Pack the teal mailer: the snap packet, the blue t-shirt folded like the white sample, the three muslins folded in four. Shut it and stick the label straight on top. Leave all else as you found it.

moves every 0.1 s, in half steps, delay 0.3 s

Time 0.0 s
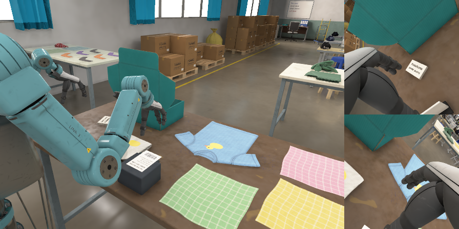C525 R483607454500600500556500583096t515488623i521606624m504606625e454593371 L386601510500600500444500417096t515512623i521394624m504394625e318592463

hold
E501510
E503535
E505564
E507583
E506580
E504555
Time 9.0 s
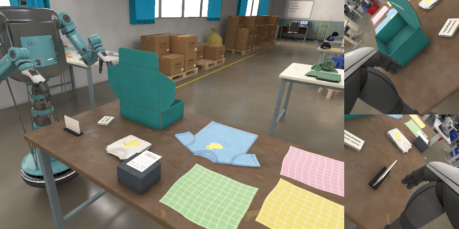C525 R339607531500600500583500444096t515488623i521606624m504606625e256593559 L396601627500600500417500556096t515512623i521394624m504394625e348592695

B525526500
B532535500
B538540500
B541543500
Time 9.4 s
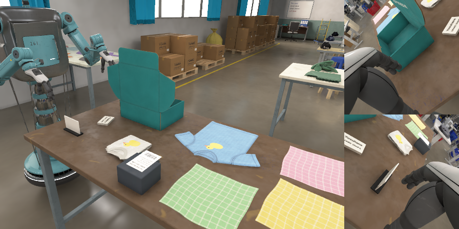C525 R343607532501600500583500444096t515488623i521606624m504606625e262593561 L400601628501600500417500556096t515512623i521394624m504394625e353592696

B542545500
B541544499
B538540499
B532533500
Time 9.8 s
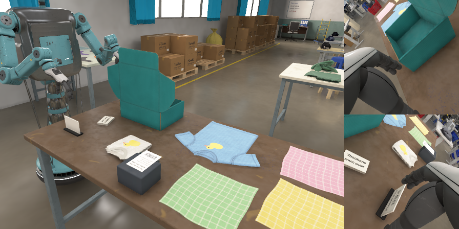C525 R366607537500600500583500444096t515488623i521606624m504606625e284593566 L423601633500600500417500556096t515512623i521394624m504394625e376592701

B525526500
B516517500
B507508500
hold
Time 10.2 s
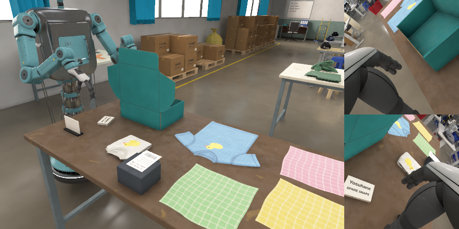C525 R390607542500600500583500444096t515488623i521606624m504606625e308593571 L448601638500600500417500556096t515512623i521394624m504394625e400592707

hold
hold
hold
hold
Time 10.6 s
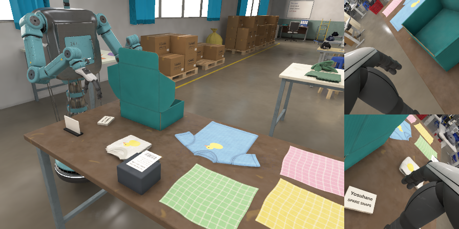C525 R396607544500600500583500444096t515488623i521606624m504606625e314593573 L454601640500600500417500556096t515512623i521394624m504394625e406592708

hold
R512520504500490500500t500501501i500499501m500498500
R526540506500478500500t500507501i500493501m500493500
R530548509500474500500t500511501i500493501m500488500
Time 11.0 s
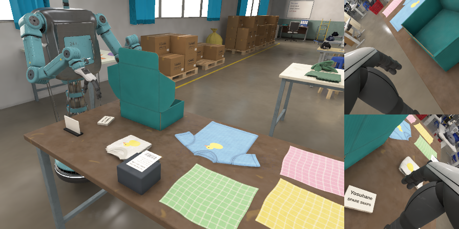C525 R396607544500600500583500444096t515488623i521606624m504606625e314593573 L453601640500600500417500556096t515512623i521394624m504394625e406592708

R530546509500474500500t500508501i500493501m500495500
R530546509500474500500t500505500i500495500m500495500
R532546507500474500500t500505501m500499500
R530548509501476497500t500514501i500492501m500495500
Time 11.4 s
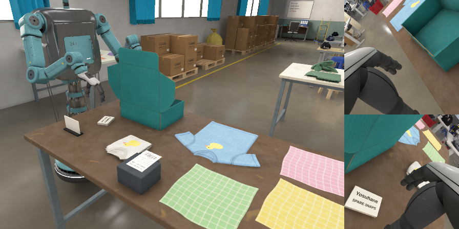C525 R400614545500600500589500454090t515494624i521599625m504600625e314593572 L453601640500600500417500556096t515512623i521394624m504394625e406592708

R529548507501478497500t500503500i500499500m500499500
R521550505500484500500t500496499i500501500m500499500
R514550503
R509552503
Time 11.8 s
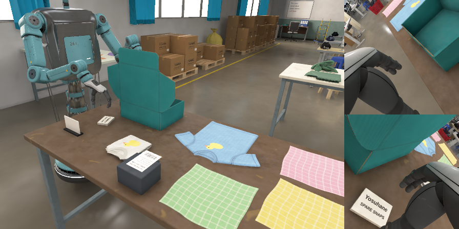C525 R407624547500600500596500472076t515503625i521593626m504595625e316592572 L453601640500600500417500556096t515512623i521394624m504394625e406592708

R507548503
R503532501
hold
hold
